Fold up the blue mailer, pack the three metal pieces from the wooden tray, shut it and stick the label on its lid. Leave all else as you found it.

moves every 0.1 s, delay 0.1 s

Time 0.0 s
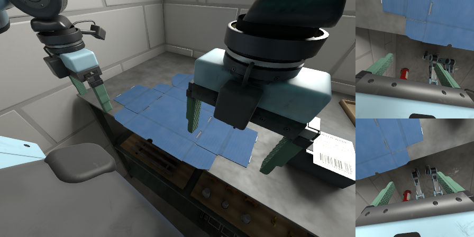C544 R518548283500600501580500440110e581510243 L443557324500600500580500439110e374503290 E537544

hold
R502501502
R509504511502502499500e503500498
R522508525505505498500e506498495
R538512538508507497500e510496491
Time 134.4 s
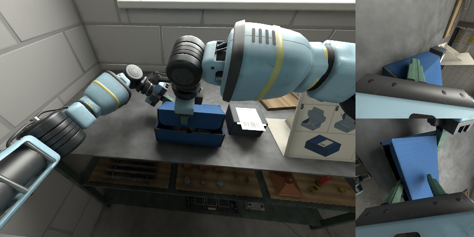C544 R506581337504593535510464593063e575526290 L499596368581557490557418493000e425566302 E506544

R500512498497500500500
R500511497498500500500
R500513494497500500500
R500513491496500500516
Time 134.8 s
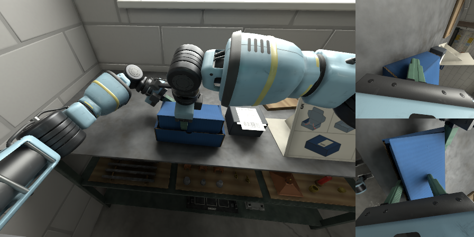C544 R505586335503595532510468594064e575529291 L499596368581557490557418493000e425566302 E506544

R500509493496500500500
R500504497
hold
R500503500
R500507499
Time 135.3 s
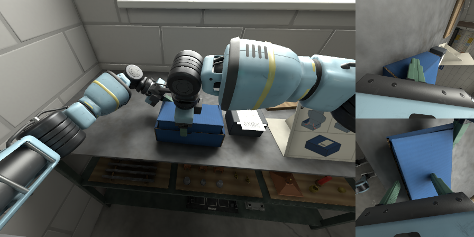C544 R505587334503595530510470595080e575530291 L499596368581557490557418493000e425566302 E506544

R500511498
R500513498
R500512499
R500510500
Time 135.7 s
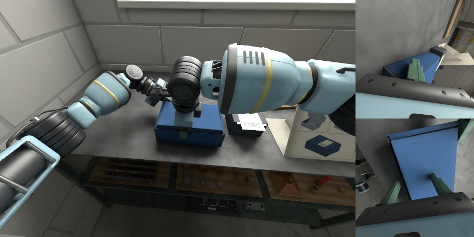C544 R505591333503595529510470595080e575532291 L499596368581557490557418493000e425566302 E506544

R500508500
R500507500
R500506500
hold
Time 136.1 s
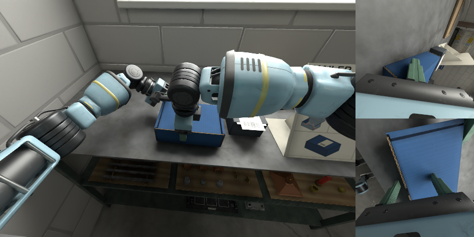C544 R505593333503595530510470595080e575533292 L499596368581557490557418493000e424566302 E506544

hold
R500497499e501495499 L493494508
R500488497e501491498 L486486515
R499477495e501486497 L479477515
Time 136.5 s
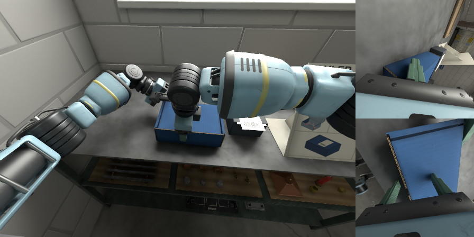C544 R505592332504595530510470595080e575531291 L497594370581557490557418493000e427563303 E506544

R501470494 L476470510
R507470494 L473468507
R515472494500500500460 L472468504501500500500
R519476493500499500460 L470477496506503502500e468491496
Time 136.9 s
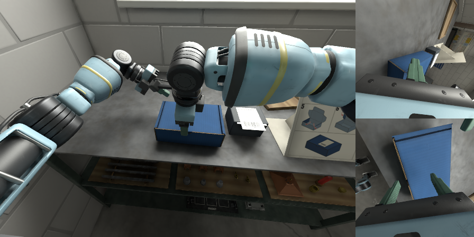C544 R506581330503596529510471595080e577526290 L488583374581557491557418493000e426556304 E506544

R520479492500499500460 L468488487512507505500
R517484494500499499470 L463493482518510508500
R515489497501499499500 L459492479524514510500
R509495499 L458491479526517511500
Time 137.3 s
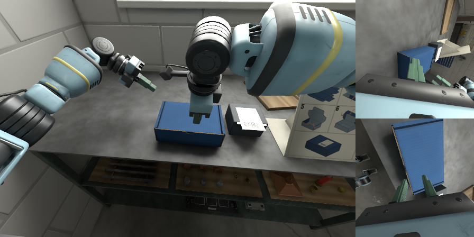C544 R515572327503595530509470595030e587521286 L471576369575566495562428469000e403555299 E506544

R503498500500499500500 L461491481525519513500
L463492482524520514500
L463492483523521514500e469489481
R500501500 L461492482522522515500
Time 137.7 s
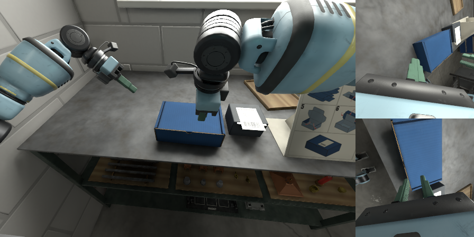C544 R517571327503595530508470595030e587521286 L456572361562578503560455434000e391553293 E506544

L461491482521522516500
L460491481518521516500
L459490480516521516500
L463491481512517513500
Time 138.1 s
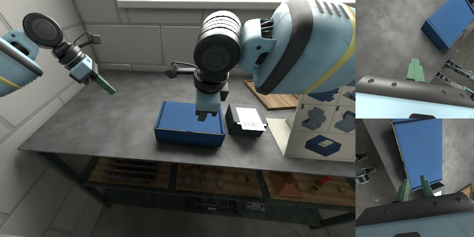C544 R517571327503595530508470595030e587521286 L437568352543589514537497407000e376548281 E506544

L470493485507512509500
L482496491504507505500
L493498497
hold
